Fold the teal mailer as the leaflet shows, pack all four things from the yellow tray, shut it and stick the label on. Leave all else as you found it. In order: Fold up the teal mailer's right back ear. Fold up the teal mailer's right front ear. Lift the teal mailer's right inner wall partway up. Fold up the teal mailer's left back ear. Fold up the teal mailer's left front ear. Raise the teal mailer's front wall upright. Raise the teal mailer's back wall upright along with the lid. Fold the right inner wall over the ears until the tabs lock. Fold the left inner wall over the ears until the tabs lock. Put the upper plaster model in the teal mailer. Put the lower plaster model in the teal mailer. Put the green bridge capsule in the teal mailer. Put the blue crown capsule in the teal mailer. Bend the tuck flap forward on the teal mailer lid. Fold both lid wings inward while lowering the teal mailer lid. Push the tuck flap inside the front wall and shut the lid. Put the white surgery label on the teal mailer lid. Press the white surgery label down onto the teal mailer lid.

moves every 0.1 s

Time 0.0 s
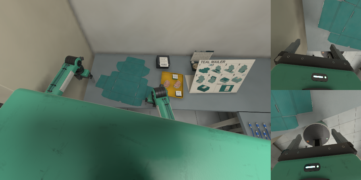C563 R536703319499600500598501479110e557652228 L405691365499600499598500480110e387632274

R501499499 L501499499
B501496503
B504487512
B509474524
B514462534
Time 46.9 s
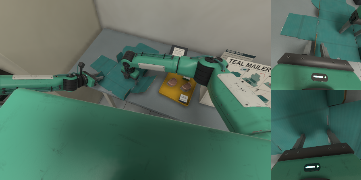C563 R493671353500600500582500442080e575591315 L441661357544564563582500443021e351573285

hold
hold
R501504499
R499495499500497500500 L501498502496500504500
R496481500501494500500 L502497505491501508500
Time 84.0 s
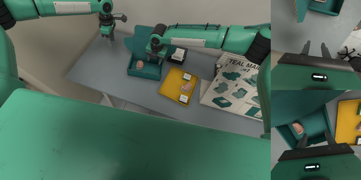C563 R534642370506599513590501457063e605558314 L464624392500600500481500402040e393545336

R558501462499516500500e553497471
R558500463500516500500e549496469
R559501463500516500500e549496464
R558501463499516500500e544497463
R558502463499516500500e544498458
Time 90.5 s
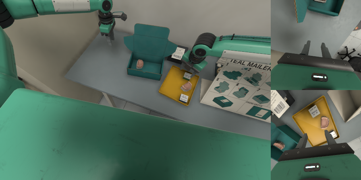C563 R578637344510599509565501424062e643551285 L464622393500600500481500402040e393544336

R528543478500511500500
R513546489499505500500
R504528496499502499500
hold
hold
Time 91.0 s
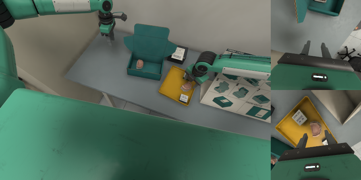C563 R586653338512599508556500417062e646559280 L464623393500600500481500402040e393544336

hold
hold
hold
R500500500
hold
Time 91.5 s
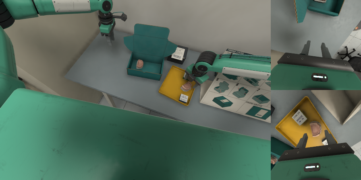C563 R586653338512599508556500417062e646559280 L464623393500600500481500402040e393544336

hold
hold
R500515499500498500500
R500530500500496500500
R499534500e492517508
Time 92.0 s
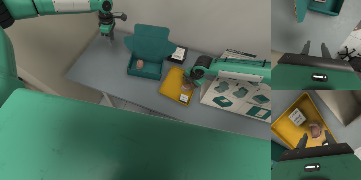C563 R586661338511599508559500419062e645563281 L464623393500600500481500402040e393544336

R499527500e493512507
R500518498501499500500e495510504
R500510498e497505503
R500504499e498503502
hold
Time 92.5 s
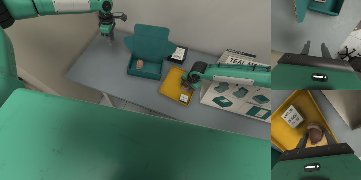C563 R585669338511599509560500420062e643567283 L464623393500600500481500402040e393544336

hold
R500499499500500500496
hold
hold
R500499499500500500496
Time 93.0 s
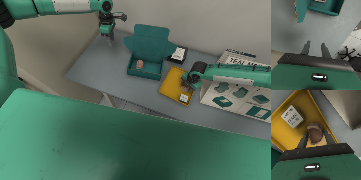C563 R585669338511599508560500420054e643567283 L464623393500600500481500402040e393544336

hold
R500499499500501500496
hold
R500499499500500500496
hold
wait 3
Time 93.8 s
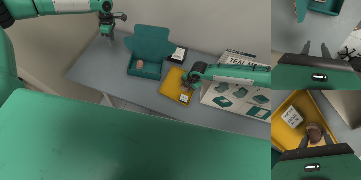C563 R586669338511599508559500419051e643567283 L464623393500600500481500402040e393544336

R499493499
R499486499
R500474500
R500468499
R500476499
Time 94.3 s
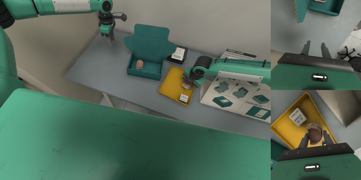C563 R585659338511599508559500419051e645563281 L464623393500600500481500402040e393544336

hold
hold
hold
R498471500e502485499
R494445503501498500500e503471499 Le501505501
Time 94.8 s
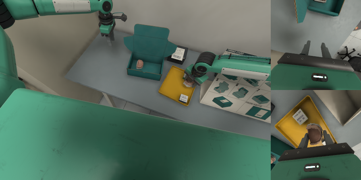C563 R585650338511599509559500420051e645560280 L464623393500600500481500402040e393545336

R479443513500492500500e493473512
R464459524500486500500e479483528 Le502503501
R452477535500482500500e465491542
R446491539500480500500e460499544
R443497540500479500500e455505544
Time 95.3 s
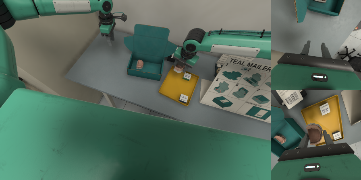C563 R563636354508599511580500440051e634551294 L464623393500600500481500402040e393545336

R444499539501479500500e452506541
R445499538501479500500e450505536
R446501538501479500500e449507532
R449511535501480501500e449515528
R457520530501483501500
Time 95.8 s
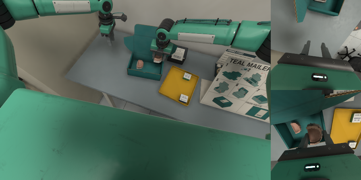C563 R534639374504599513597500474051e607554313 L464623392500600500481500402040e394545336

R476516517501490500500
R493505505
hold
hold
hold
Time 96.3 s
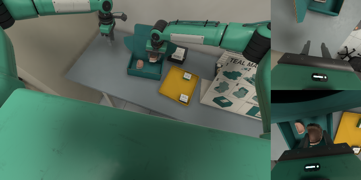C563 R530641377503599514598500479051e600558316 L464623392500600500481500402040e393545336

hold
R502524502
R503547504
R503554504e484533502
R503544505e485526501
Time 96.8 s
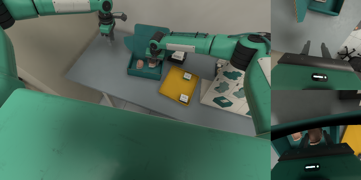C563 R531659379503599513598500479051e597568316 L464623392500600500481500402040e393545336

R502534502e488523500
R501526499e491519499
R500514499
R501504499
hold
hold
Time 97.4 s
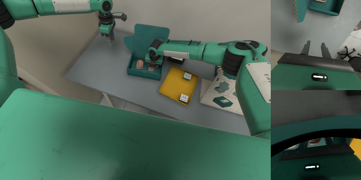C563 R531669380503599514598500479051e594575316 L464623392500600500481500402040e393545336

hold
hold
hold
R501498498
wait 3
R501498499500500500511
R501496499
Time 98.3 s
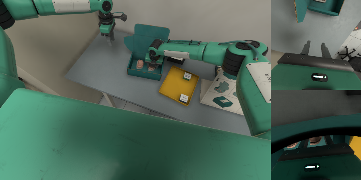C563 R531668380503599514598500479060e594574316 L464623392500600500481500402040e393545336

R501492499
R500485498
R501466498
R502447497500500500496e512470501
R510443489500501500500e523465496
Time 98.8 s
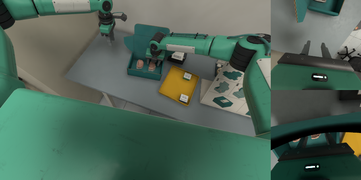C563 R532655379503599514598500479058e598566316 L464623392500600500481500402040e393545336

R520451478500503500500e532469490
R535471468500505500500e542479482
R546488463499506500500e546489476
R553499465499507501500e548495471
R557501470499507501500e545496469
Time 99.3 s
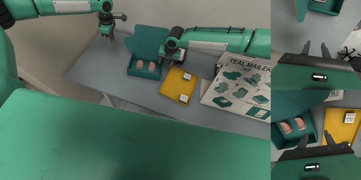C563 R550641365504599514596501471058e620556305 L464623393500600500481500402040e393545336

R560502475500507500500e543498466
R561499481500507499500e539498465
R563501488499508500500e534499466
R561505496499507500500e525501473
R548522502500505500500e514511483
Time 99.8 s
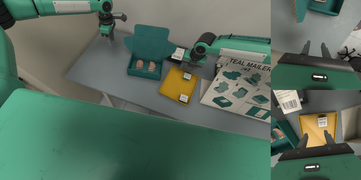C563 R583642357505599513591501458058e640553287 L464623393500600500481500402040e393545336

R531536503500504499500e503520495
R515528502e498515501
R504511500e498506502
hold
hold
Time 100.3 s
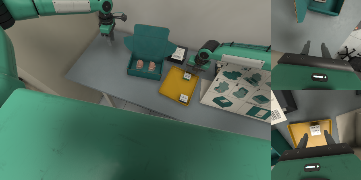C563 R591653358506599513589500455058e642559285 L464623392500600500481500402040e393545336

hold
hold
hold
R499500499
hold
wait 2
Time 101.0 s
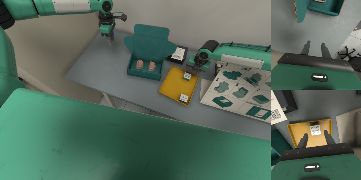C563 R591653358506599513589500455058e642559286 L464623393500600500481500402040e393545336

R498515500500499500497
R497530501500498500500
R498533500
R500526500501500500497e492514507
R500517499
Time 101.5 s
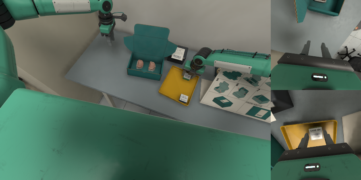C563 R590666359506599512590500456052e639566288 L464623393500600500481500402040e393545336

R500508499500500500497
hold
R500500499500500500497
hold
R500499499501500500497
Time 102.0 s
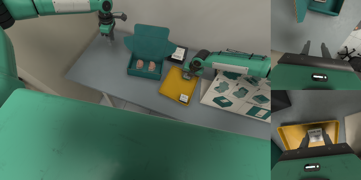C563 R590668359506599512590500457046e638567289 L464623393500600500481500402040e393545336

hold
hold
R500471499
R499443499e509473494
R494431500500499500500e507465496
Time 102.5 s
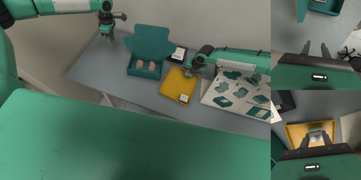C563 R590657359506599513590500457046e640561286 L464623392500600500481500402040e393545336

R486436500e502470500
R466452503499497500500e490480514
R448471506499496500500e476488527
R436487508500495500500e467497535
R433495508500495500500e461502537
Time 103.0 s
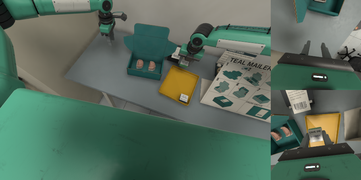C563 R570635361505599513592500462046e633551295 L464623393500600500481500402040e393545336

R433499506500494500500e458505536
R433500506500494500500e455505534
R433499507501495501500e452504532
R433498507501495501500
R434499507500494500500
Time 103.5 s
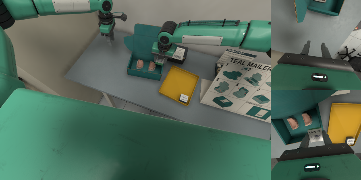C563 R534635365504599514596500471046e609552312 L464623392500600500481500402040e393545336

R435501507500494500500e444507523
R439511506500495500500
R449519505501496501500
R471516501
R492505500
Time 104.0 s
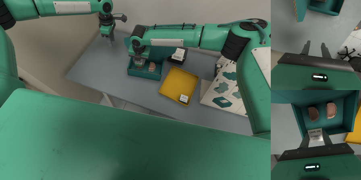C563 R506642368503599513598500479046e585560320 L464624392500600500481500402040e394545336

hold
R503499499
hold
hold
R500524500
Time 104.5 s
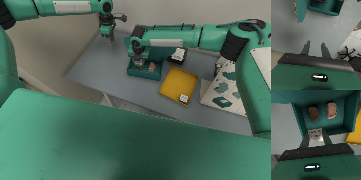C563 R506643368502599514598501479046e585560320 L464624392500600500481500402040e394545336

R501547501
R501553500e486533498
R501543500e487525498
R501533498
R501524498
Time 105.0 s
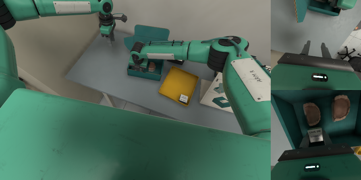C563 R506664369502599514598501479046e580574319 L464624392500600500481500402040e394545336

R500512499
hold
R501499499
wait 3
R501498499
hold
R501498498
hold
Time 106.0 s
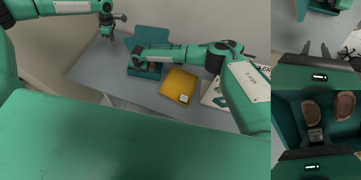C563 R506669369502599514598501479046e579577319 L464624392500600500481500402040e394545336

hold
R501499499
R501498499500500499511
R501497499
R500494499500500500500
R501490499
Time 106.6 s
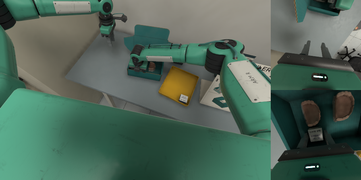C563 R506668369503599514598500479057e579576319 L464624392500600500481500402040e394545336

R501476498
R501454498e509473504
R509444493e520465502
R523447482499502501500e534466497
R537464471497503501500
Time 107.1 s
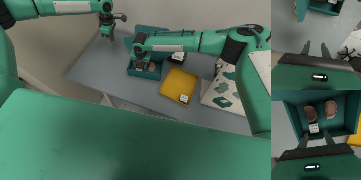C563 R509649367503599514598500479057e589562319 L464624392500600500481500402040e394545336

R548482465497504501500
R552496461497504501500
R554500460496504501500e553495475
R554500460496504501500e550494472
R554500459497504501500e551494467
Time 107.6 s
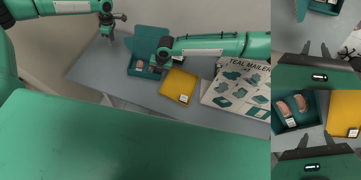C563 R537642346501600508596501471057e617556307 L464624392500600500481500402040e393545336

R553501459497505501500
R554501459496505500500
R555501459496504500500
R554502460496504501500e542497452
R548511463497504501500e535499455
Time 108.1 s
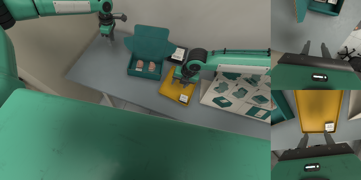C563 R565642326500600503593501464057e643555284 L464624393500600500481500402040e393545336

R540526469498503500500
R526528479498502500500
R512515491
R502503498
hold
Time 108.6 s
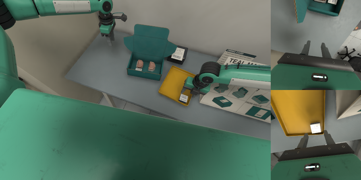C563 R577651317499600500592501461057e650558273 L464623393500600500481500402040e393545336

hold
hold
hold
hold
R499500500
hold
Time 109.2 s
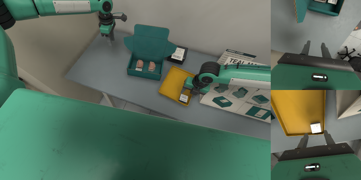C563 R577651317500600500592500461057e650558273 L464623393500600500481500402040e393545336

hold
hold
R499515498500500500497
R499530497500499500500
R500533498
R500526499500500500497
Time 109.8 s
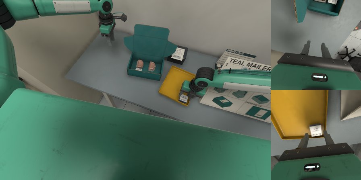C563 R577661317500600500592500461054e649563275 L464623393500600500481500402040e393545336

R500516499e495506506
R500508499501500500497
R500503499
R499501498500500500497
hold
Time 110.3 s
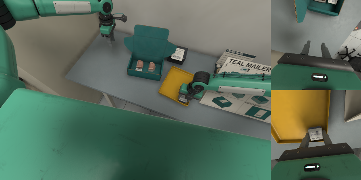C563 R577667317500600500592500461046e647566276 L464624393500600500481500402040e393545336

R500499499500500500497
R500494499
R500472499
R499448500
R495437504e505470496
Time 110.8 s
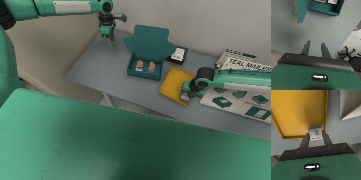C563 R576656317500600500592501461046e649561274 L464624393500600500481500402040e393545336

R488440510500499500500e498470506 Le502501501
R475456523500497500500e484480526
R463475536500496500500e471490542
R456489543500495500500e460498551
R454496544500495500500e457502549
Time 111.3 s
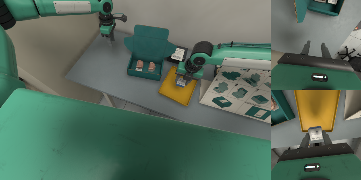C563 R562636331500600500594500466046e640551288 L464624393500600500481500402040e393545336

R454499543500495500500e454504546
R454499543500495500500e451506542
R453499544501494500500e450507538
R455501544501495500500e451509532
R460511540501496500500e452516527
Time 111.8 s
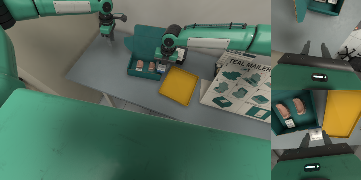C563 R537637355500600500597500476046e614554309 L464624392500600500481500402040e394545336

R466520533501496501500e457517521
R481517518e473515512
R495505506501499500500
R502500500
R502500498
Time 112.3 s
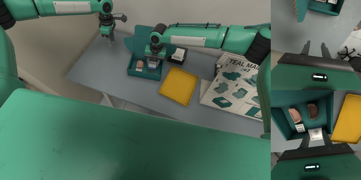C563 R528643364500600500598500479046e602559315 L464624392500600500481500402040e394545336

R501503499
R501519499
R501536498
R501544498e490525501
R501541499
